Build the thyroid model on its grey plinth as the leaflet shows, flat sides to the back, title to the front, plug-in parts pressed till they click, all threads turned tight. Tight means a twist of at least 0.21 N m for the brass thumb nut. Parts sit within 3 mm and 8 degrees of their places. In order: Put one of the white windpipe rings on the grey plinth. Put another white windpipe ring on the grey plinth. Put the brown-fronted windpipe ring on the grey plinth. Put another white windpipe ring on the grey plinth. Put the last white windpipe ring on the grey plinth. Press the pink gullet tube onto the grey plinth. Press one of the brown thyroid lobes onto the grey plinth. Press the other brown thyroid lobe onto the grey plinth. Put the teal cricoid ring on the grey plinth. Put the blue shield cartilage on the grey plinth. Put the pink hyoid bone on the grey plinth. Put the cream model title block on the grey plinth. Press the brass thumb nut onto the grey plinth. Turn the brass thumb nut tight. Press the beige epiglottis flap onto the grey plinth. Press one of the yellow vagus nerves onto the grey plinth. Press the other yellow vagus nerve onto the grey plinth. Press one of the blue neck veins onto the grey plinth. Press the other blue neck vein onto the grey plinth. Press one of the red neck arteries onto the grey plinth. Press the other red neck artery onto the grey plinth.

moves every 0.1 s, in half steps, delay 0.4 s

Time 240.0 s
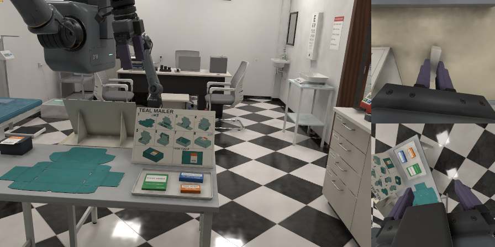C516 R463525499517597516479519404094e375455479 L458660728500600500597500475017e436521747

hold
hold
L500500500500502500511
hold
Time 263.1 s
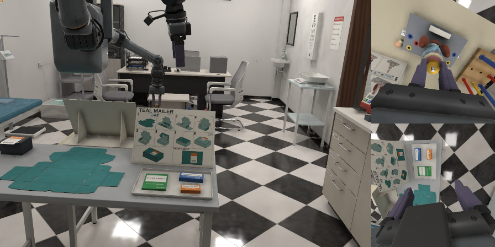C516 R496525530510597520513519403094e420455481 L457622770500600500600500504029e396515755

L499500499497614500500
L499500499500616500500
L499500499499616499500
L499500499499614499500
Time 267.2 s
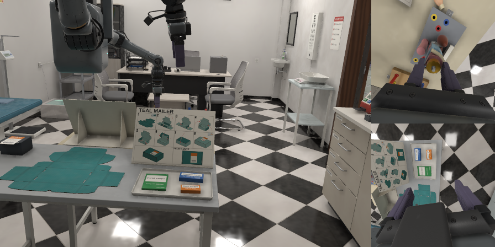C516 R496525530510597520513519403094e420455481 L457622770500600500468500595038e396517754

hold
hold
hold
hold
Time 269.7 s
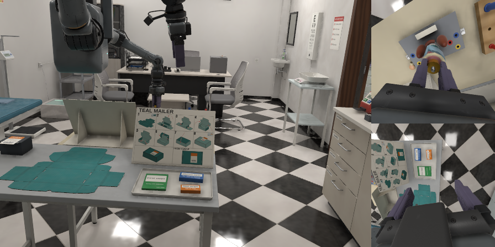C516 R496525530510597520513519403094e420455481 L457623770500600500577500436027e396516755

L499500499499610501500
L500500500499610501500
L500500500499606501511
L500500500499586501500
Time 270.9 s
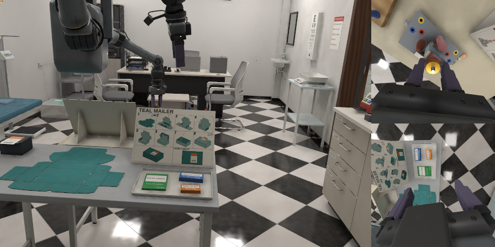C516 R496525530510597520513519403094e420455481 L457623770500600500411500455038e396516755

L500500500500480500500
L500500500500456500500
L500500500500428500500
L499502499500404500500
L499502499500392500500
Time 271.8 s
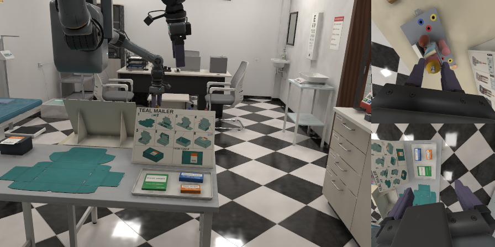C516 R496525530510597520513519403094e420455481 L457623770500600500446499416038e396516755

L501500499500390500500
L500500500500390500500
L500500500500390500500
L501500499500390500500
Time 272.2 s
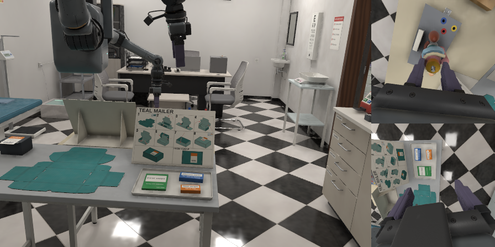C516 R496525530510597520513519403094e420455481 L457623770500600500517500401038e396516755

L501500499500390500500
L501500501500388500500
L500500500500388503500e506498500
L501500501500390503500
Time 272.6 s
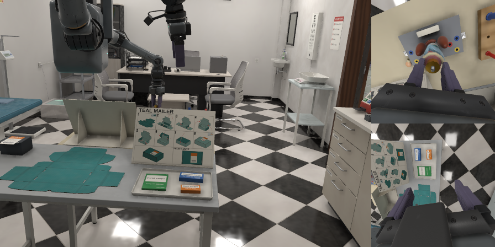C516 R496525530510597520513519403094e420455481 L457623770500600500590500457038e396516754

L503500503500390500500
L499502501500390500500
L499500501500390500500
L500498500500390500500
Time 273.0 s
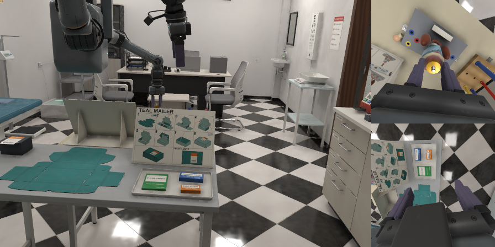C516 R495525530510597520513519403094e420455481 L457623770500600500592501540038e396516754

L500498500501390501500
L499500501501390501500
L500500500500394500462
L499500501500414500500
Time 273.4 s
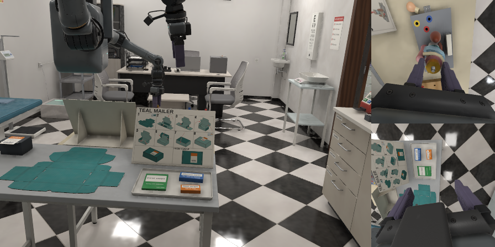C516 R496525530510597520513519403094e420455481 L457623770500600499531501595038e396516754

L499500501500438500500
L500500500500468500500
hold
hold
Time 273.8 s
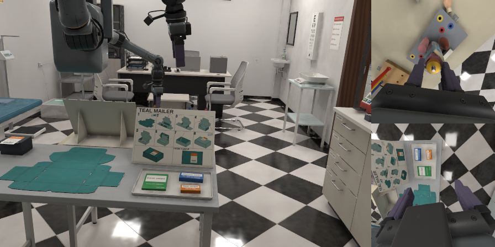C516 R496525530510597520513519403094e420455481 L457623770500600500450500587038e396517754

L500500500500500500500
hold
hold
L500500500500520500500
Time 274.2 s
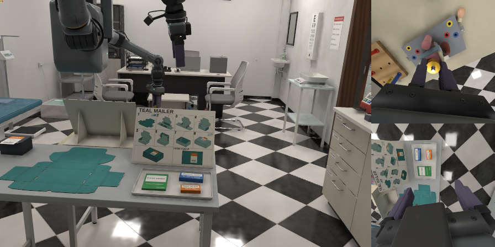C516 R496525530510597520513519403094e420455481 L457623770500600500427500569029e396517754

L500500500500544500500
L501500499500572500500
L501500499500596500500
L501500499500608500500
L501500499499610499500
L501500499499610499500
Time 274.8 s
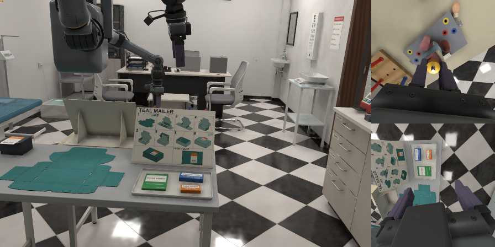C516 R496525530510597520513519403094e420455481 L457623770500600500445500584029e396517754

L501500499500610500500
L501500499500610500500
L501500499500612500500
L500500497500612500500
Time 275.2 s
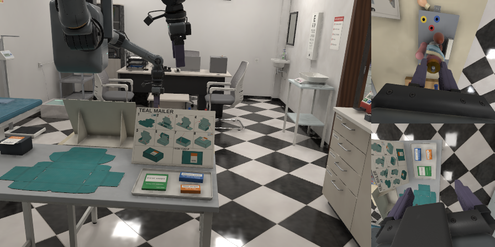C516 R496525530510597520513519403094e420455481 L457623770500600500524500597029e396517754

L500500497499610499500
L500500497497610500500
L500500497500610500500
L500500497500610500500
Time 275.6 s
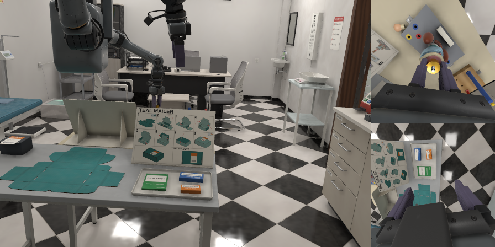C516 R495525530510597520513519403094e420455481 L457623770500600500589500546029e396516754

L499500499500610500500
L499500499499612501500
L499500499499612501500
L500500500500610500500
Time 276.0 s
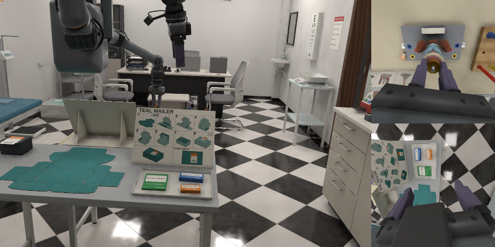C516 R496525530510597520513519403094e420455481 L457623770500600500596500474029e396516754

L500500500499610499500
L500500500499610499500
L500500500500610500500
L500500500499610501500
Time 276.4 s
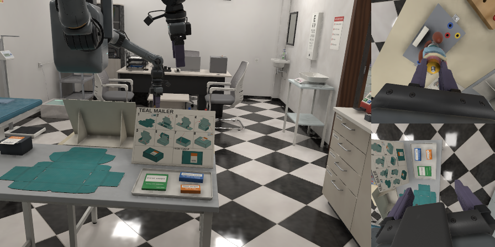C516 R496525530510597520513519403094e420455481 L457623770500600500534500406029e396516754

L500500500499606501510
L500500500499586499509
L500500500499562499500
L500500500499534501500
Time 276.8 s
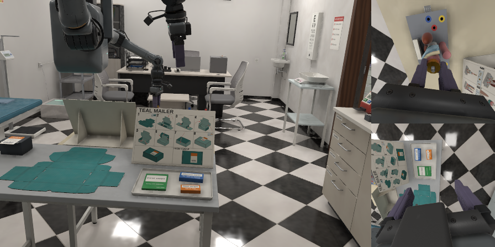C516 R496525530510597520513519403094e420455481 L457623770500600500452500412029e396516754

hold
hold
hold
hold
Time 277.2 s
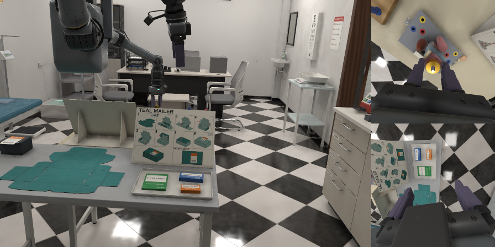C516 R496525530510597520513519403094e420455481 L457623770500600500411500454039e396516755

hold
hold
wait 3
L499500499
hold
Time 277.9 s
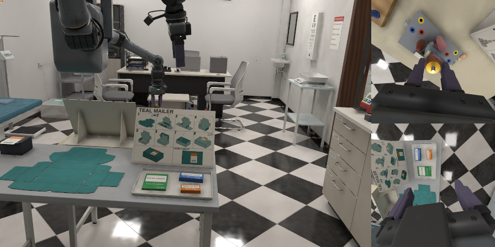C516 R496525530510597520513519403094e420455481 L457623770499600500411499455038e396516754

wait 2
L500500500500480500500
L500500500500458500500
L500500500500430500500
L499500499500406500500
L499500499501396501500
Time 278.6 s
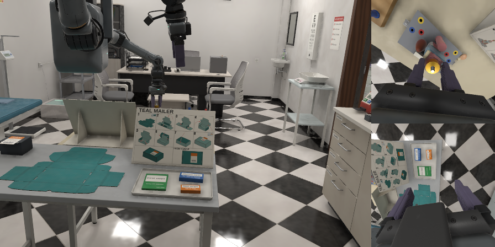C516 R496525530510597520513519403094e420455481 L457623770499600500411499455038e396516754

L501500499501394501500
L501500499500394500500
L499502499500394500500
L499500499500394500500
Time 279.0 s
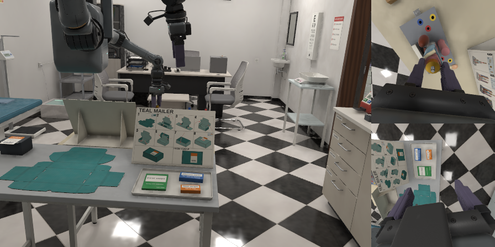C516 R496525530510597520513519403094e420455481 L457623770500600499444499417038e396516754

L501500499501394501500
L500500500501394501500
L501500499500394500500
L501500501500394500500
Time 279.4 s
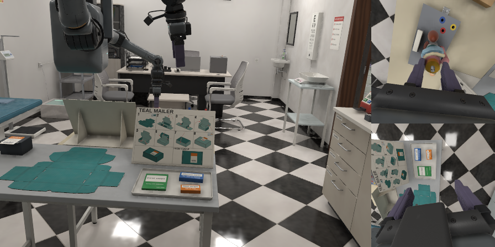C516 R496525530510597520513519403094e420455481 L457623770500600499523500403038e396516754

L501500501500394500500
L501500499501392501500
L500500500501392501500
L501500501500394500500
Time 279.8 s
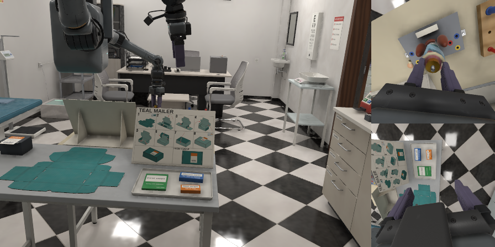C516 R496525530510597520513519403094e420455481 L457623770500600499587500450038e396517754

L500500503500394500500
L500500500500394500500
L500500500500394500500
L500500503500394500500
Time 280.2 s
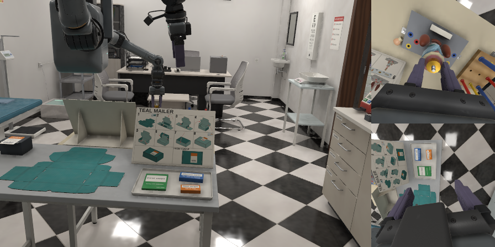C516 R496525530510597520513519403094e420455481 L457623770500600500595500530038e396517754

L500500503500394500500
L500500500500394500500
L500500500499398501462
L500500500499418501500
